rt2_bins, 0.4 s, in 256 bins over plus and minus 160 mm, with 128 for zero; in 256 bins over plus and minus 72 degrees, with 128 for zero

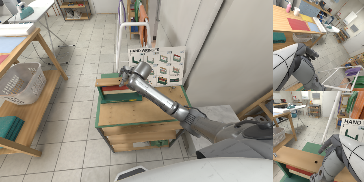R 671 -79 188, 11 53 -84, 98 -21 0, 47, tips 11 7 134, 16 93 136, 7 46 76, -11 43 66. L 591 239 643, 61 -69 -39, -58 -72 37, 104, tips 9 10 133, 25 -112 135, 6 -113 135, -11 -113 131. Base. Head -17 52. Camera 128 -21 755, 59 -18 -79, -29 -96 0

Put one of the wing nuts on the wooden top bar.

0 127 126 134 128 128 128 142 128 129 128 128 128 128 128 128 130 128 128 130 128 128 128 128 128 128 0 128 128 128 128 128 128 128 128 128 128 128 128 128 128 128 128 128
